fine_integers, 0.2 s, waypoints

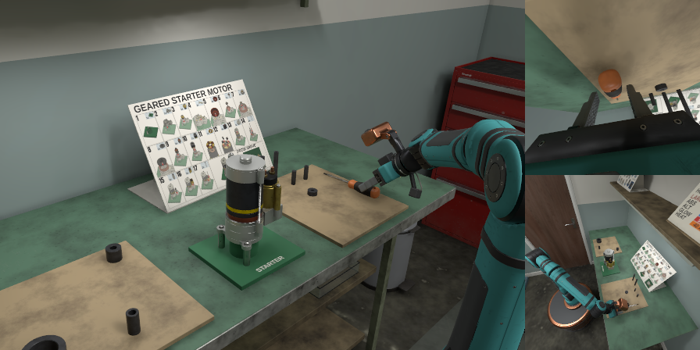R 469 -441 44, 69 -11 -71, 15 99 0, 50. Base. Camera 8 739 654, 52 -73 -44, -80 -59 4
46940,-44051,4449,1794,23610,-782,4976,0,0,0

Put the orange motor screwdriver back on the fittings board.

46421,-43833,8716,-610,24776,-134,4976,1,-22,0
